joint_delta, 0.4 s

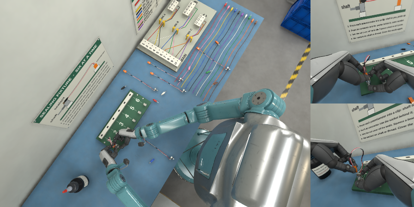R joints 34 -8 -47 61 -6 -22 94, 557 159 46, 19 84 -51, 98 -22 1, 8, tips 15 30 124, 15 62 125, 7 45 62. L joints 32 31 -26 93 46 -55 35, 566 174 85, 3 -52 -85, -100 -2 -3, 0, tips 16 -37 124, 18 -54 126, 7 -45 63. Torso joints 330. Base. Camera 373 62 1139, 9 -18 -98, -91 -42 0

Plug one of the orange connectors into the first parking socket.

R511514463503470497568492t502514496i502486495m500500500 L492494496503487506506500t503485495i501515494m500500500 B500500500
